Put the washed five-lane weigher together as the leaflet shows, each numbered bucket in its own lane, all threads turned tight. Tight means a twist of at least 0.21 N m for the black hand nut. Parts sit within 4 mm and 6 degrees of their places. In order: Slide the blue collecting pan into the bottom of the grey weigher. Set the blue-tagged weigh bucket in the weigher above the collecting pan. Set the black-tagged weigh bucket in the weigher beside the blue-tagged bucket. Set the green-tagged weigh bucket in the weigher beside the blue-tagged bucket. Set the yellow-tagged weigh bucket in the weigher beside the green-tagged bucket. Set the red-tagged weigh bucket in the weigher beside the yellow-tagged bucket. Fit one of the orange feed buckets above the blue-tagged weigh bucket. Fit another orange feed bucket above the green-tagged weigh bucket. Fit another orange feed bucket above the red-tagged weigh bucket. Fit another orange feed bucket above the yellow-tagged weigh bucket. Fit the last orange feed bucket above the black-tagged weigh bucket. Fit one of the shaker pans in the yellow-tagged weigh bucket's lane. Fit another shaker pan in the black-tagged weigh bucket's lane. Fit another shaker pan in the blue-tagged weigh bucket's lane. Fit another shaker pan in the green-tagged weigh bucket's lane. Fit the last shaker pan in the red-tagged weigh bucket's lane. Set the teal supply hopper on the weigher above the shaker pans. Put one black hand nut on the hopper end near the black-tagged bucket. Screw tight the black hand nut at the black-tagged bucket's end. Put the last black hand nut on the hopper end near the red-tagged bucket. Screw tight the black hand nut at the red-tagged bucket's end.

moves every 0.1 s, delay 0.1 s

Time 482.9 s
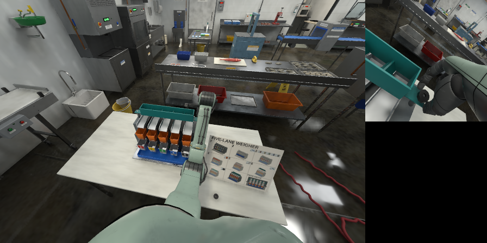C545 R534640402500600500519500598008t502536649i539572650m509554584r487551575e516639309 E467545

Rt510513499i492487497
Rt512508500
Ri494490497
Rt512507499i494491496
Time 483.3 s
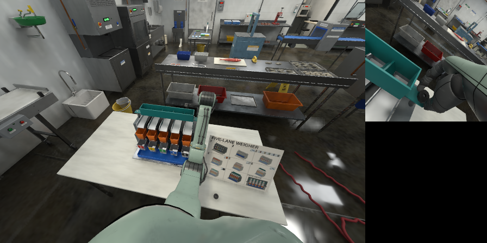C545 R534640402500600500519500598001t505541649i536568650m509554584r487551575e516639309 E467545

Rt512508498i493491495
Rt513508497i493490495
Rt514510497i493490495
Rt514511497i494489496
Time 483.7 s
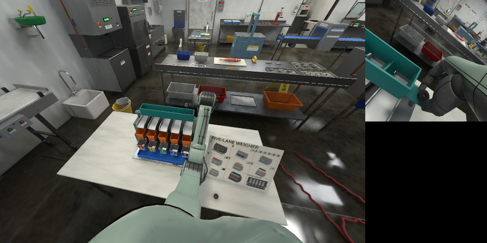C545 R534640402500600500519500598007t509537649i530572650m509554584r487551575e516639309 E467545

Rt513512497i494488496
Rt511514496i496487496
Rt504500499i496500499
Rt502497499i498503499
